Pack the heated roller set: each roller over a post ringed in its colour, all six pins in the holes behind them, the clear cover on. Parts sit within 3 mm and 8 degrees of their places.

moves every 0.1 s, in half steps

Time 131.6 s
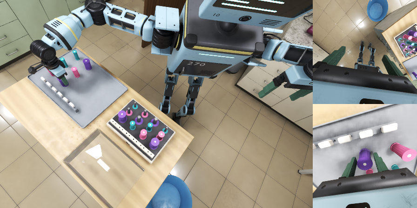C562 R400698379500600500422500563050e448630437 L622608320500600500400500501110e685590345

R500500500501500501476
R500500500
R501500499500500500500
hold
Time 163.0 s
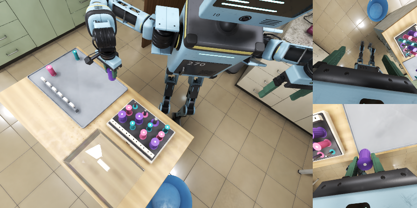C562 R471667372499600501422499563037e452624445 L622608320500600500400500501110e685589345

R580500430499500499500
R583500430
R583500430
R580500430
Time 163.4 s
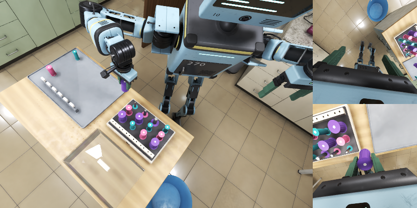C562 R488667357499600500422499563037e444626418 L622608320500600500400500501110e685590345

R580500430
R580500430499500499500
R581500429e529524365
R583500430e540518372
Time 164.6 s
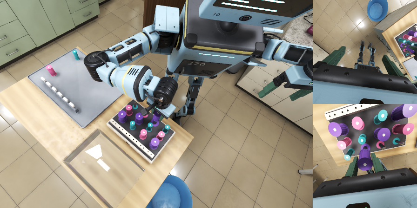C562 R526673323500600500422500563037e462638360 L622608320500600500400500501110e685589345

hold
R499512501
R499526501
R500540500
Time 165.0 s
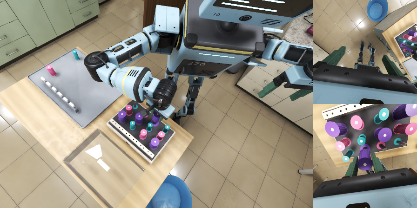C562 R526675324500600500422500563037e461639361 L622608320500600500400500501110e685589345

R500546500
R500548500
R500544500
R500536500
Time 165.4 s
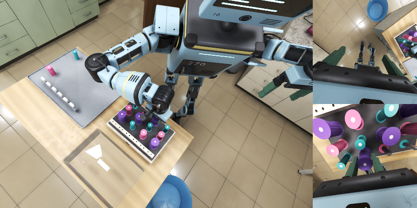C562 R526686324500600500422500563037e461643362 L622608320500600500400500501110e685589345

R500528500
R500516500
hold
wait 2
R500500500
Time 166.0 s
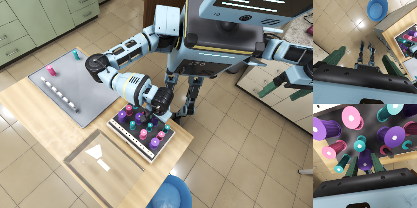C562 R526689324500600500422500563037e461645363 L622608320500600500400500501110e685589345

hold
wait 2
R500500500500500500510
R500500500500500500509
hold
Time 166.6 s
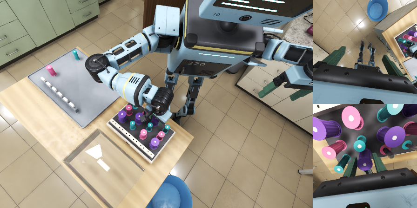C562 R526689324500600500422500563045e461645363 L622608320500600500400500501110e685589345

hold
R500490500
R500468500
R496442501
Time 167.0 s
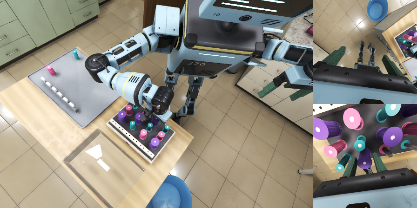C562 R526686324500600500422500563046e461644362 L622608320500600500400500501110e685589345

R483424508
R460428518
R430454534
R410478544
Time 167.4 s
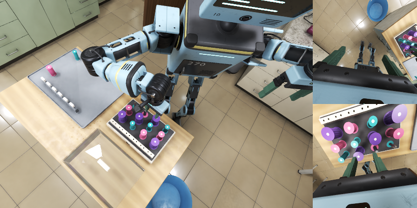C562 R517672328500600499422500563046e456637369 L622608320500600500400500501110e685589345

R403494548
R403498548
R404500546
R403500545501500501503
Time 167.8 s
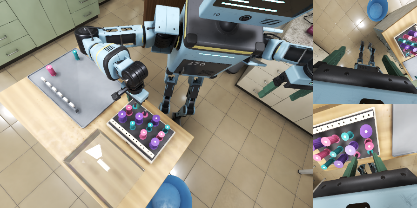C562 R499671337500600499422500563046e446632394 L622608320500600500400500501110e685589345

R402502546
R402500546
R402500546e504472605
R404500546e510478594
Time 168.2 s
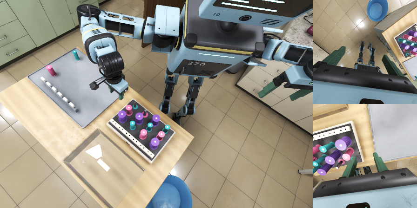C562 R475671348500600500422500563049e445625418 L622608320500600500400500501110e685590345

R403500548e514480587
R402500546500500500503e518482576
R402500546e518486565
R404500546e519488553
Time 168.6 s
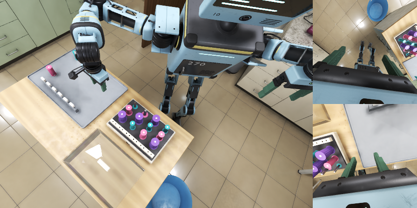C562 R454671359501600500422501563052e448622435 L622608320500600500400500501110e685590345

R403498548e518488546
R403502548501500501503e514494536
R403500545e510496526
R403502545e509498519
